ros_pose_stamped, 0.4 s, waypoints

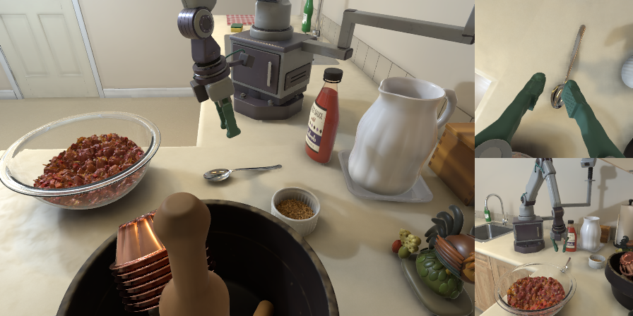R 330 145 113, -24 12 -96, 45 89 0, 24. Camera 732 530 432, -60 -54 -59, -67 74 1
pose: {position: {x: 0.3304, y: 0.1450, z: 0.1130}, orientation: {x: -0.229, y: -0.964, z: -0.032, w: 0.130}}
gripper: {position: 0.0241}

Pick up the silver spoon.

pose: {position: {x: 0.3145, y: 0.1946, z: 0.0490}, orientation: {x: -0.264, y: -0.952, z: -0.042, w: 0.149}}
